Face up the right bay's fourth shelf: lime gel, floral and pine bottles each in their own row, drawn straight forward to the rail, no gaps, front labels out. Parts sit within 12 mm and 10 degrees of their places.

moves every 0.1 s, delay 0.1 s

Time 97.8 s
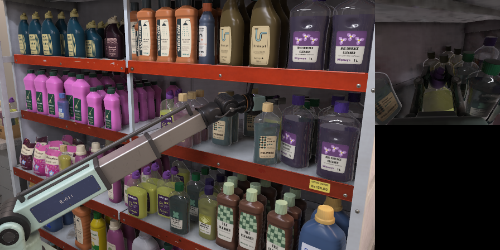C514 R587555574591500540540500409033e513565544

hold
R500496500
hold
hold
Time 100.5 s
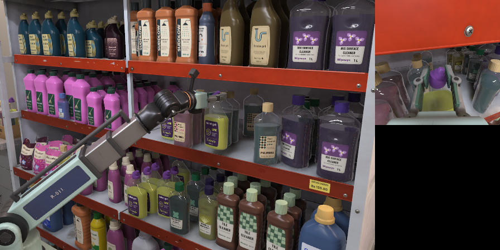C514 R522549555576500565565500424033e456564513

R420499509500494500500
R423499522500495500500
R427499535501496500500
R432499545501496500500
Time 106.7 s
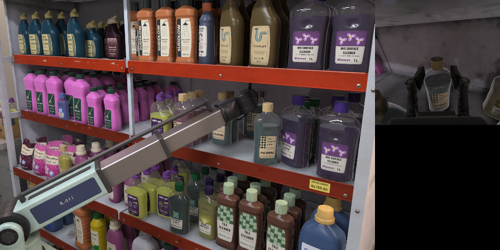C514 R569554606528500596596500472057e531564545

R500500500
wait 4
R501501501
hold
hold
hold
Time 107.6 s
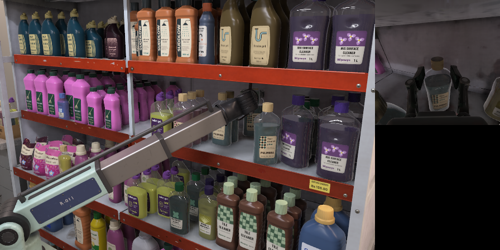C514 R569555607528500596596500472057e531564546

hold
R502500508
R505499516
R508500526
R509500531
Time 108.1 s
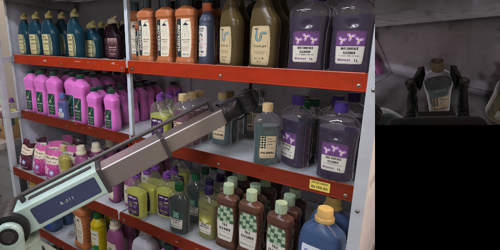C514 R570554611528500596596500472057e533564550

R508500529
R506500523
R504499512
R501500506
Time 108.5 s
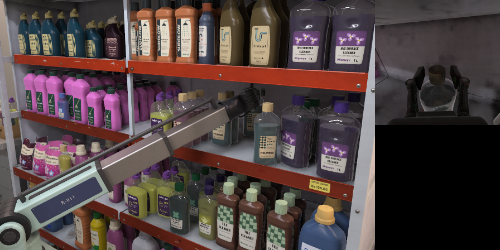C514 R573554620528500596596500472057e535564557

hold
R500500500500499500460
R500500500500499500460
R500500500500500500460
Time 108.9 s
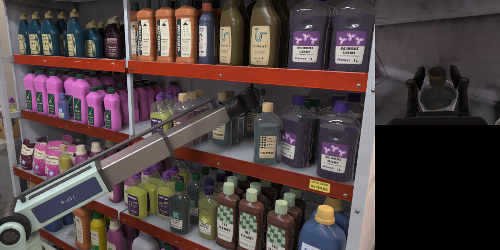C514 R573554620527500596596500473040e536564558

R500500500500500500460
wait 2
R500499500
R500493500
R500486500
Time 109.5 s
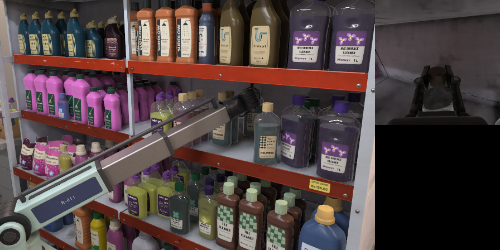C514 R573554620527500596596500473032e535564558

R500485500
hold
R500496500
hold
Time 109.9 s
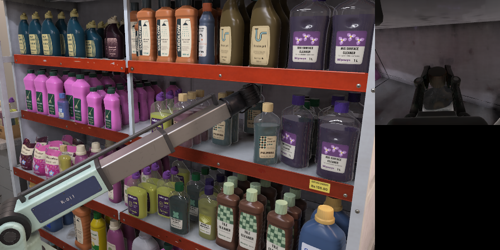C514 R573551620527500596596500473032e536561558

hold
hold
hold
R499498499
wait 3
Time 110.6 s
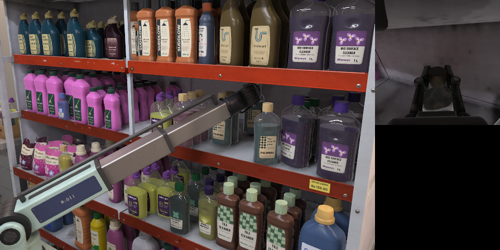C514 R573551620527500596596500473032e536560558

R500499494500502500500
R501499486500503500500
R501499471500507500500
R500499458500511500500
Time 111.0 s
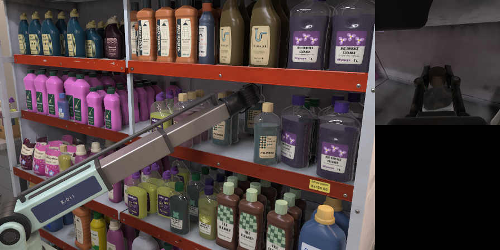C514 R573551616531500595595500469032e534560554

R495498444500514500500
R489498436500516500500
R481498432500516500500
R475498431500515500500
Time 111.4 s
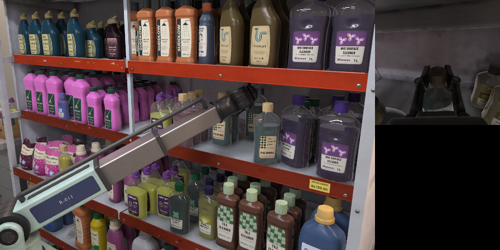C514 R570551595547500588588500453032e522561539

R468499432500512500500
R462498435500511500500
R455499442500510500500
R450499453500509500500
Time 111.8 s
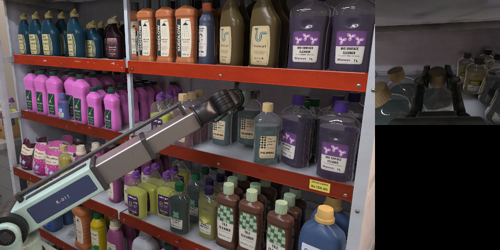C514 R558551572559501581581500441032e503562522

R447499468501509500500
R446499484501508500500
R448499502500508500500
R453498515500507500500
